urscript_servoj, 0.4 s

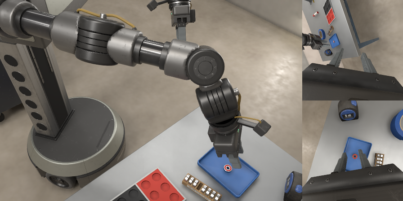R joints 99 18 -124 27 -56 25 113, 797 -397 924, 42 -2 -91, -4 -100 0, 36. L joints 124 -1 -129 90 -14 13 -147, 585 -116 1016, 24 -58 -78, -20 76 -62, 54. Torso joints 657. Camera 687 -825 1554, -18 65 -74, 96 27 0
servoj([1.7223, 0.3173, -2.1692, 0.4668, -0.9782, 0.4287, 1.9759]) # right
rq_move(173) # right
servoj([2.1613, -0.0158, -2.2562, 1.5676, -0.2452, 0.2303, -2.5717]) # left
rq_move(129) # left
set_torso([0.657])

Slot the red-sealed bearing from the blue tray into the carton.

servoj([1.6985, 0.3666, -2.1008, 0.5561, -0.9654, 0.3335, 1.9837]) # right
servoj([2.1615, -0.0166, -2.2562, 1.5667, -0.2455, 0.2311, -2.5717]) # left
